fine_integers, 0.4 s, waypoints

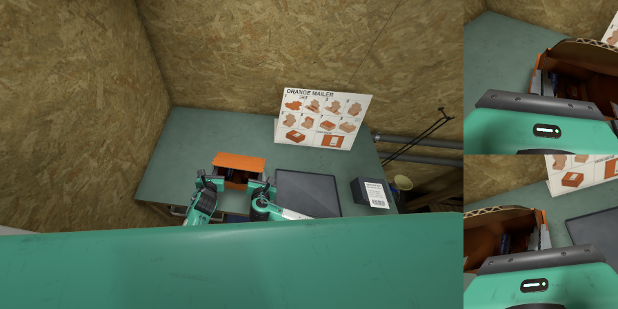R 468 -152 130, 88 -21 -43, -26 -97 -6, 2. L 506 53 128, 89 -15 -42, -13 -99 7, 2. Base. Head -3 58. Camera 122 -4 851, 53 -3 -84, -5 -100 0
46833,-15233,13019,25557,-3792,16230,217,50644,5279,12831,25458,-1119,16114,224,0,0,0,-508,10047

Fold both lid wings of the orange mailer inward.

46686,-15527,12792,25561,-2958,16305,0,50667,5336,12879,25549,-1890,16222,30,-8,1,1,-493,10047
